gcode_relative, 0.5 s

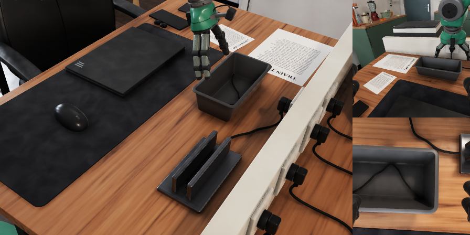R 801 -257 143, 16 -34 -93, -85 -53 5, 126, tips 0 -73 146, 12 73 147, -12 72 147. L 654 88 296, 77 -60 -22, -63 -76 -16, 126, tips 0 75 145, 12 -74 147, -12 -74 147. Camera 263 -937 683, 41 64 -65, 86 -50 5

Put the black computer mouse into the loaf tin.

T1 G91 G1 X-25.8 Y8.5 Z4.1 A2.4 B-2.0 C-0.3 S107.1
T1 M100 (thumb) 0.0 13.8 0.2
T1 M100 (index) 0.0 -11.2 -0.1
T1 M100 (middle) 0.0 -11.2 -0.1
